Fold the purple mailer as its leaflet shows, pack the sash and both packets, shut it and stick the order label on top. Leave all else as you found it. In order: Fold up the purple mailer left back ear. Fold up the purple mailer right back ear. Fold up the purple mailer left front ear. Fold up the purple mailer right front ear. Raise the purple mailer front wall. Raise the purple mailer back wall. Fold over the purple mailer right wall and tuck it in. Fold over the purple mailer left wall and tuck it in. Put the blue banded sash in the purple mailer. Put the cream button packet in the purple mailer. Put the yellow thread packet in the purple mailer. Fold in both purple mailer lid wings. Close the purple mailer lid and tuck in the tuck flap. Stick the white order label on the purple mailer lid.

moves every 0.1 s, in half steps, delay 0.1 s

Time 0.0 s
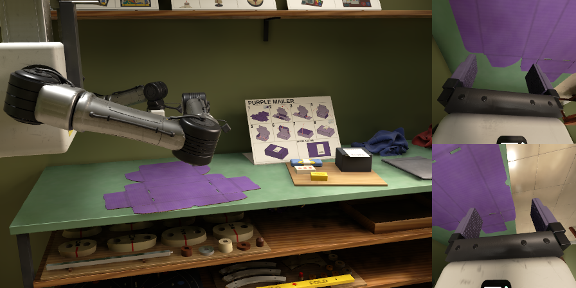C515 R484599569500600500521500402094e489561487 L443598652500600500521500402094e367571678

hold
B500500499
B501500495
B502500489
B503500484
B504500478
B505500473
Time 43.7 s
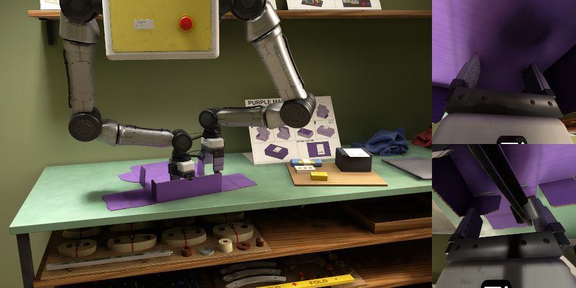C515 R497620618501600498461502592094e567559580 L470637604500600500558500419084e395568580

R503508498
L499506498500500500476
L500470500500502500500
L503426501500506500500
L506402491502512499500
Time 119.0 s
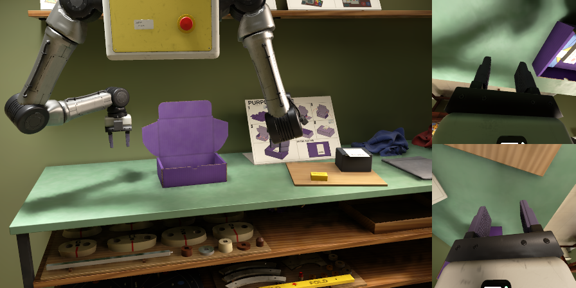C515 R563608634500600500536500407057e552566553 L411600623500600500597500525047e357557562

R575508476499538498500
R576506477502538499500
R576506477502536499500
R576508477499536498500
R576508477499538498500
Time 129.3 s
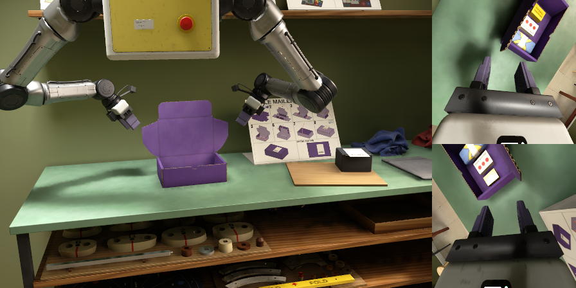C515 R525586659442581495511515598047e582548587 L421584642556580523553488416047e338539575

R477482538508468516500 L509488513511526491500
R474484538510468515500 L507488515512526492500
R473484539511468517500 L508486512513526491500
R475484535508470516500 L506488510513524491500
R486490523504482509500 L504492507508514495500
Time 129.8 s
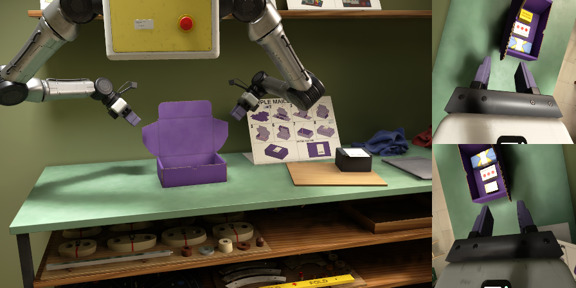C515 R519582668434573484483506598047e576548598 L424581645566573518533494406047e337537579

R495496508502494503500
hold
hold
R477526493500500500479 L525526505500502500479
R454552484502498499500 L553552509500504500500
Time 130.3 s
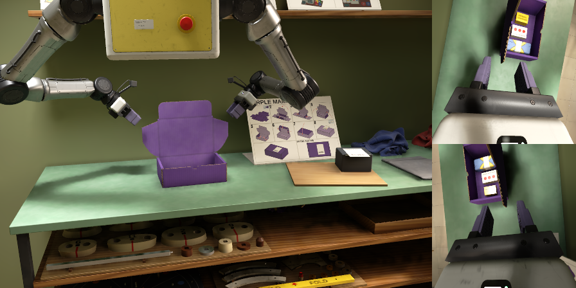C515 R517580671432570479474504597047e573548602 L424580646569571516527497404047e337536580

R443564475 L569562508
R450558477 L560556509501502502500
R468536487 L536534508
L514512503
R498502501
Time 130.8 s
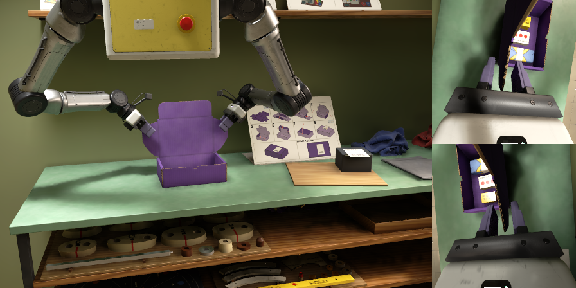C515 R505593666432571479474503596026e566553600 L438593648569571515524497403026e349548584

R500500500
hold
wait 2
R500500500500500500474 L500500500500500500474
hold
hold
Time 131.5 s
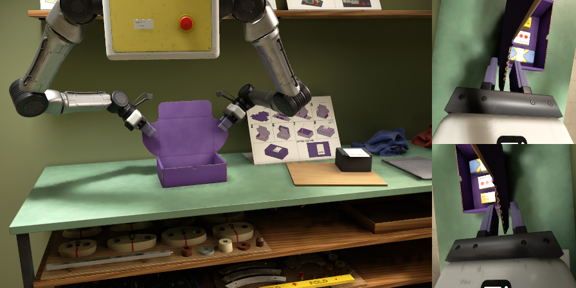C515 R505593666433571479474503596026e566553600 L438593648569571515524497403026e349548584

hold
hold
hold
hold
hold
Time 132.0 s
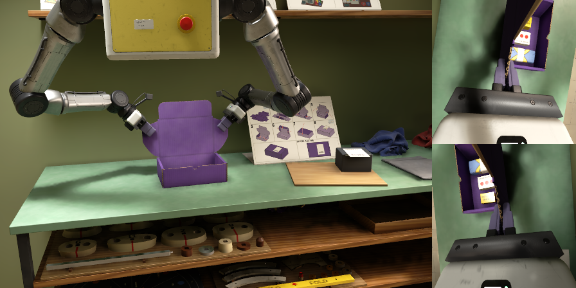C515 R505594666433571480474503596003e566553600 L438593648569571515524497403003e349548584

Le493492507
Le484480520
Le481470529
Le480468532
Le482470531
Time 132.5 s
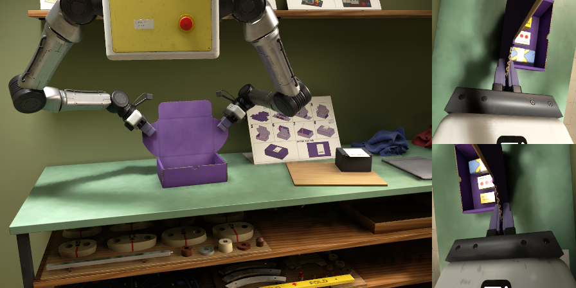C515 R505593666433571480474503596003e566553600 L438593648569571515524497403003e347544588

R502500499500508500500 L499500498500492500500e487482513
R501500494500524500500 L501500494500476500500e495502484
R503500491500536500500 L503500491500464500500
R502500489500540500500 L504502488500460500500
R502500492500540500500 L506502491500460500500
